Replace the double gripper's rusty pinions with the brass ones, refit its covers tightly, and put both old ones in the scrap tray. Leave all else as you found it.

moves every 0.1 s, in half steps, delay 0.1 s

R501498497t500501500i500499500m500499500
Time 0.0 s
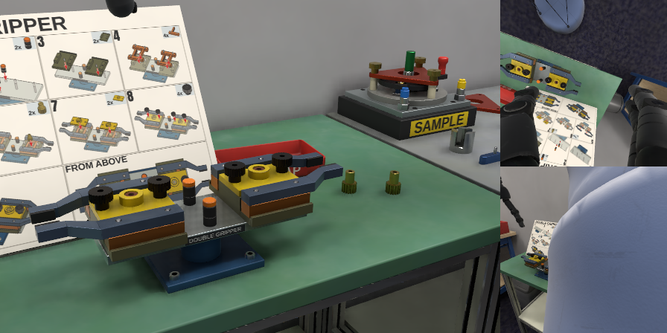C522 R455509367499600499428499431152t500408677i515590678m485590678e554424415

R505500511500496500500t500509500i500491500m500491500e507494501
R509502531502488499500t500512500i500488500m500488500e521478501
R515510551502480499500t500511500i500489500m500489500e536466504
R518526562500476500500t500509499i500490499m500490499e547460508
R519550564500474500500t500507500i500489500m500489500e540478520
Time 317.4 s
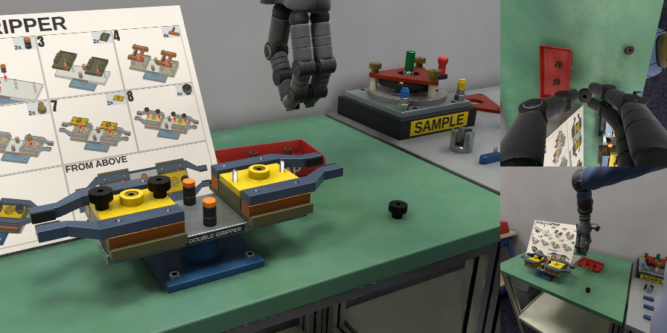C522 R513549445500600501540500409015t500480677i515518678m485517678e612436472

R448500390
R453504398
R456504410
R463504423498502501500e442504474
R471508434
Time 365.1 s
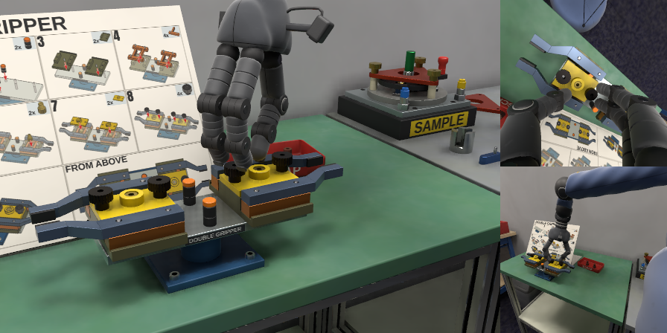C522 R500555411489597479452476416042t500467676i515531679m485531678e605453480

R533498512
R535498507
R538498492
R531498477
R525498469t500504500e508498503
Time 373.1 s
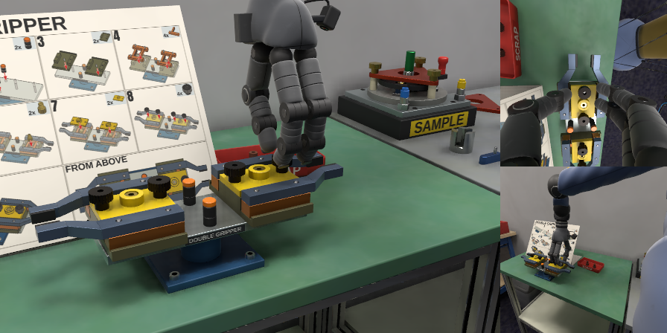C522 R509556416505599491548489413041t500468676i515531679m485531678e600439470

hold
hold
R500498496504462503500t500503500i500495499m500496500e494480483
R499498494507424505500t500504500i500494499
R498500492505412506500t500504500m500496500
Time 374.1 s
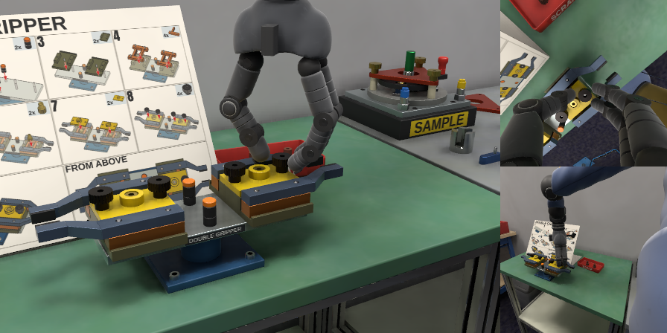C522 R509558416500600500593500464025t500475676i515522678m485524678e599432464

R498498496500500500500t500504500i500496500m500496500
Rt500504500i500496500m500496500
Rt500504500i500496500m500496500
Rt500504500i500501500m500496500
Rt500499500i500499500m500499500
R501498497500504500500t500508497i500493498m500494498
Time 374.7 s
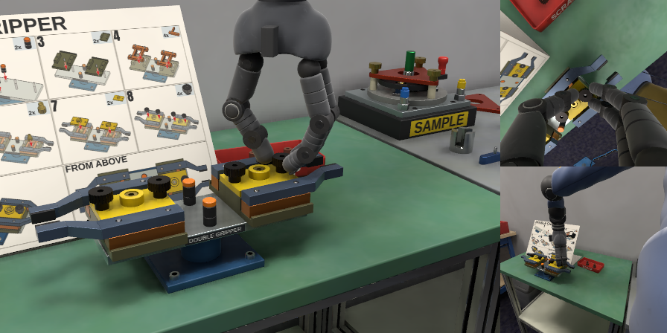C522 R509558416500600500593500464016t500480677i515519678m485519678e599432464

R501498497500528500500t500517493i500485495m500487495
R500498500500556500500
R502498499502570499500t500517493i500487495e497516513
R502498499503572501500t500516492m500489495
R501498497501572502500t500518492i500486495m500487495
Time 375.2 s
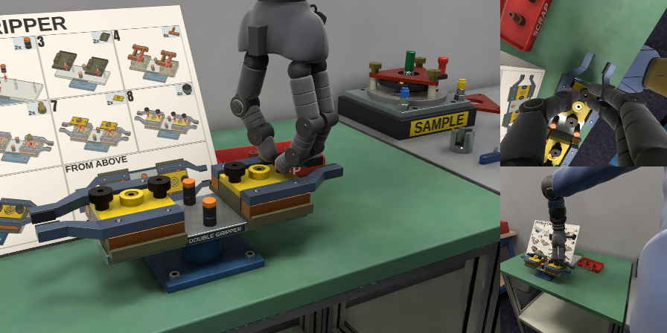C522 R509558416500600500570500429012t500482676i515516678m485517677e599434466

R501498497500564500500t500519491i500485494m500486494e502516513
R500498496500540500500t500521490i500485493m500483493
R497496495500514500500i500487494m500481493
hold
hold
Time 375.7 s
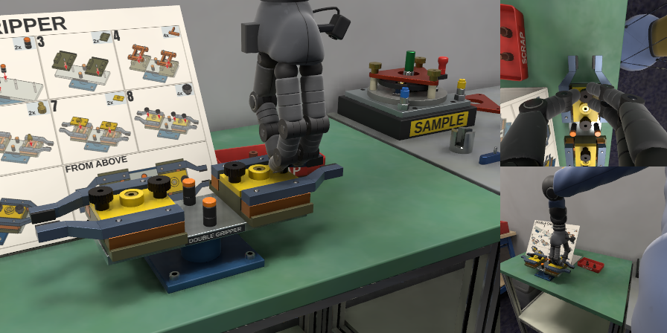C522 R510558416500600499539499408011t500483675i515514677m485518677e599437468

R501498497
hold
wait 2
R497496495t500513495i500493497m500488496
R497496495502500499500t500502499i500499499m500498499
R497496495t500499500i500501500m500501500
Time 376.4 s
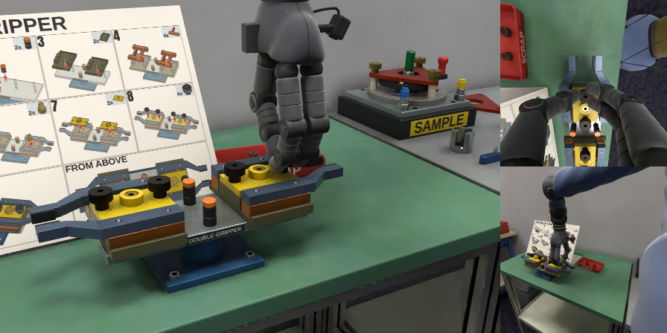C522 R510558416500600499539499408011t500482676i515514677m485518678e599437468

R497496495500492500500t500498500i500502500m500502500
R495496496500458500500t500497500i500503500m500503500
R495494496500422500500i500503500m500503500e501484488
R497496495500404500500
R500498496500406500500i500500499m500501500e503482487
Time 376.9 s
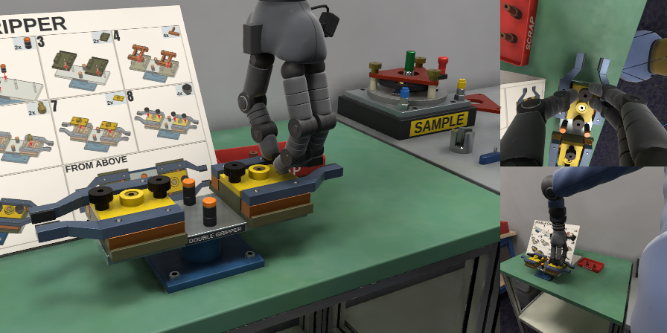C522 R509557416500600500572500431020t500478676i515519678m485522678e599434465

R501500497500434500500m500499500
R499500498500472500500m500499500
hold
hold
Ri500503501m500499500
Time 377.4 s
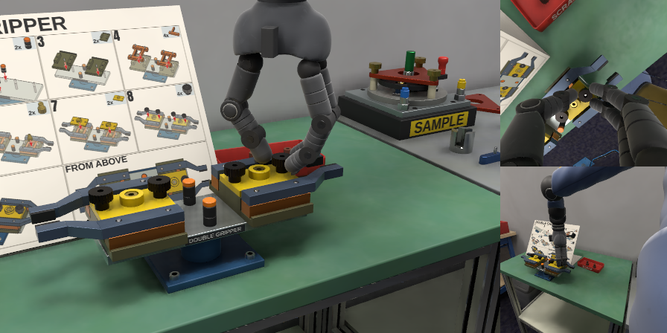C522 R509558416500600500593500464020t500478676i515519677m485522678e599432464

Rt500503500m500496500
hold
Rt500503501m500496501
Rt500499500m500499500
Rt500506498i500495499m500495498
R501498497t500510496i500492498m500492497
R501498497500520500500t500510496
R501496497500550500500t500511496i500493498m500491497
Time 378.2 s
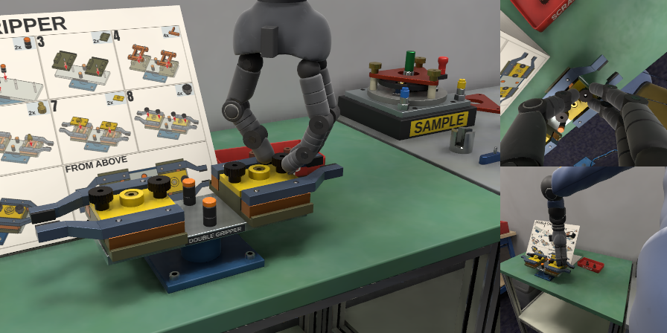C522 R509558416500600500591500458014t500482676i515518677m485518678e599433464

R504496498500568500500t500513495i500492497m500490496e502516513
R503498496500572500500t500515494i500491497m500487495
R500496496502572499500t500516493m500485494
R500496496502570499500t500519492i500491497m500484494e499514512
R500498496501548502500t500521490i500489495m500483493
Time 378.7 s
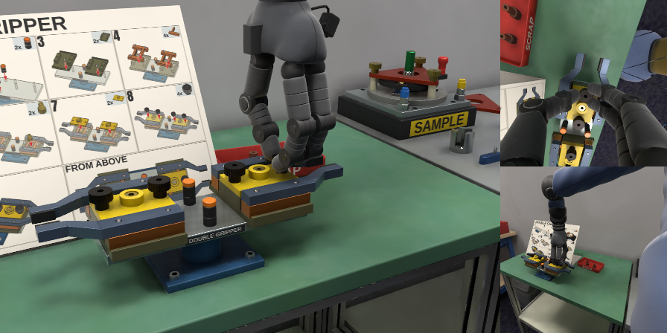C522 R509558416501600500553500415012t500482676i515516676m485518677e599436467

R500496496500522500500t500523489i500488495m500482492
Rm500481492
R497498495500500500500
hold
R501498497500500500500
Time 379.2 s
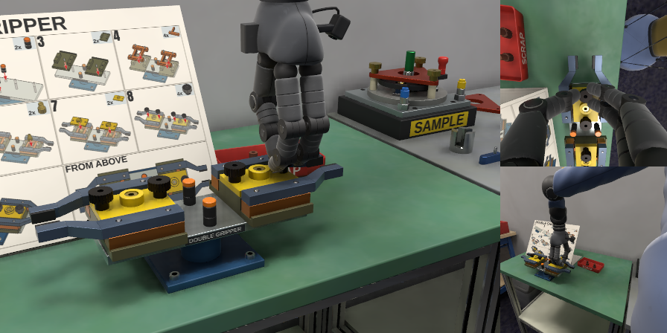C522 R510558416500600500538500408011t500483675i515514676m485518677e599437468

hold
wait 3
R497496495t500511495i500495498m500490496
R497496495500498500500t500499500i500499500m500499500
Rt500499500i500501500m500501500
R497496495501492502500t500498500i500503500m500503500
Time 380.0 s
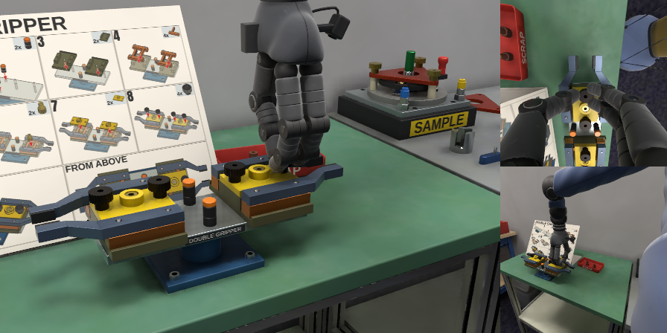C522 R510558416500600499539499408013t500481676i515515676m485519678e599437468

R497494495500460500500t500498500i500503500m500503500
R497494495500426500500e498484487
R497498495500408500500i500501500m500501500
R500500496500410500500i500500499
R499500498500442500500e503490492
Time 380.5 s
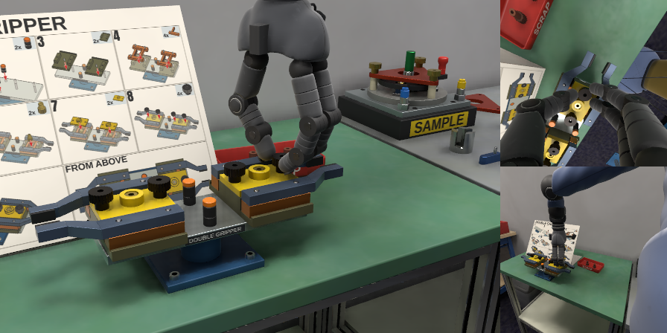C522 R509558416500600500586500449019t500478676i515519677m485522678e599434465

hold
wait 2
Rt500503501i500500502m500496500
hold
Rt500504501i500499502
Rt500499500i500497501m500499500
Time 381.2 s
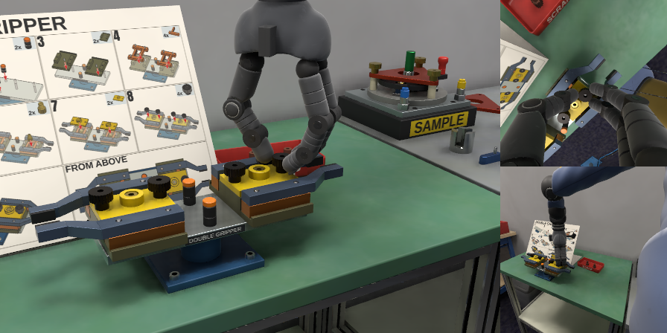C522 R509558416500600500590500457016t500480677i515519678m485519678e599432464

Ri500495500m500501500
Rt500506498i500497499m500497499
Rt500516494i500492496m500490496
Rt500517494i500491496m500489496
R501498497500512500500t500518493i500489496m500488496
R503496496500536500500t500519492i500487495m500487495
R503498496502556499500t500521490i500485494m500485494
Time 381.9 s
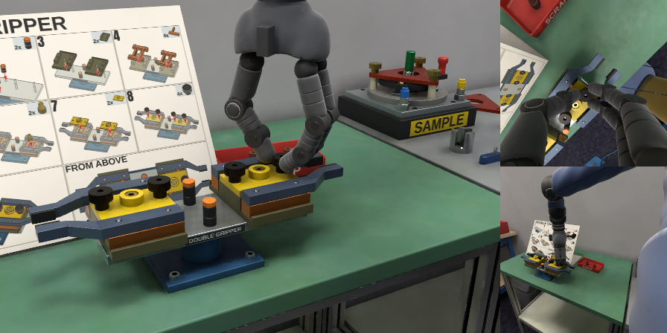C522 R509558416500600500585500447012t500482676i515517678m485518677e599433465

R503498496502564499500t500523489i500484493m500483493
R502496495500564500500t500524489m500481493e501514511
R500496496500560500500t500524488
R500496496500544500500
R499496494500522500500
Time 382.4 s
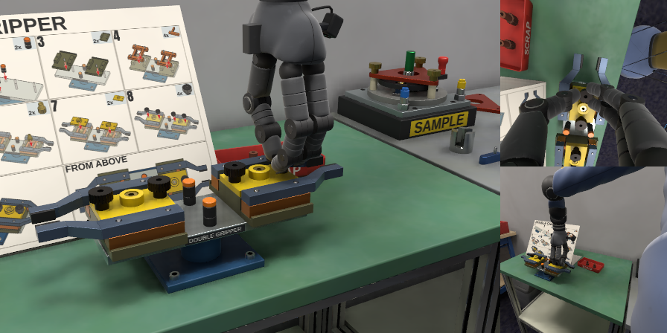C522 R510558416500600500547499412011t500483676i515514677m485519678e599437467

R501498497500498500500
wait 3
Ri500488495m500479492
Rt500520491i500489496m500482493
R500496496t500509497i500496499m500492498
R500496496503502501500t500499500i500501500m500501500
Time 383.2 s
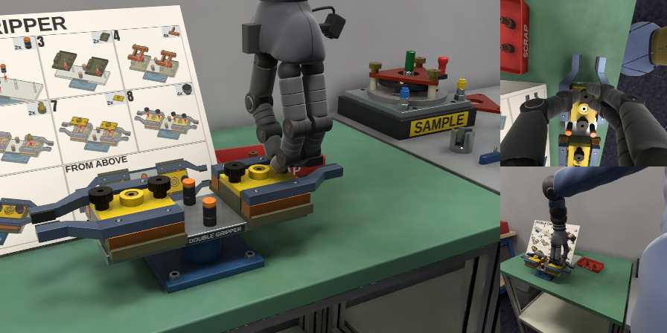C522 R510558416500600499548499412011t500483676i515514677m485519678e599437468

R500494496t500498500i500502500m500502500
R498490496t500497500i500503500m500503500
R498482496t500497500i500504500m500503500
R498474496t500489500i500512500m500510500
R501462497t500482500i500522500m500517500
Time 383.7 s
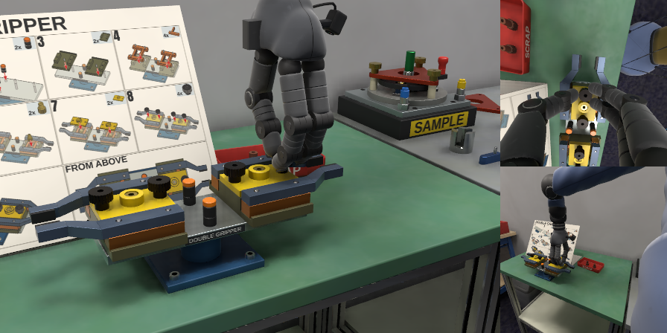C522 R509555416500600500547500412019t500479677i515518677m485523678e600435467

R504448495t500481500i500521501m500517500
R513432486500492500500m500511500e527462482
R521422476499482498500e535454476
R529424465500476500500e536456477
R535434462500472500500e536464482
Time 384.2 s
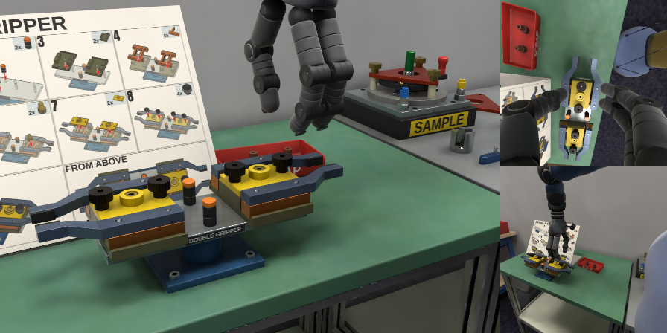C522 R513539413500600500555500416059t500458677i515540678m485540678e608425462

R534444465501470497500e532468484
R529454469499470498500e528474484
R523464475499474498500e523480488
R519472479499478498500
R511484486499486498500
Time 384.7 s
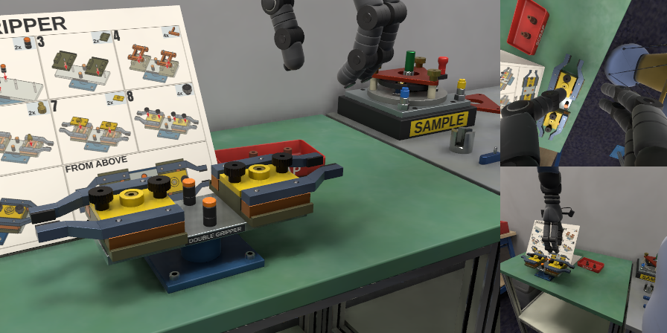C522 R521526405500600501575501434059t500458677i515540678m485540678e616417457

R503492492500494500500
hold
hold
hold
hold
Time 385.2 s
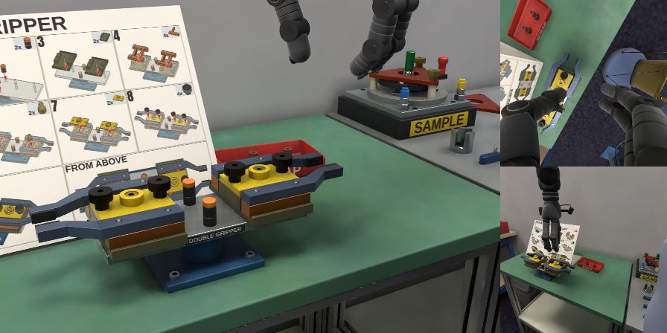C522 R522525404500600500578501437059t500458677i515540678m485540678e616417457

hold
hold
hold
hold
hold
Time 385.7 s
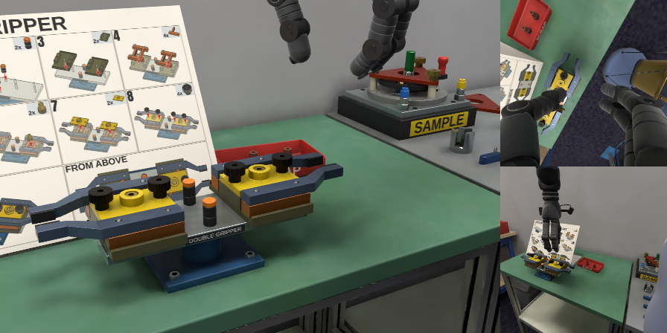C522 R522525404500600500578500437059t500458677i515540678m485540678e616417457

done
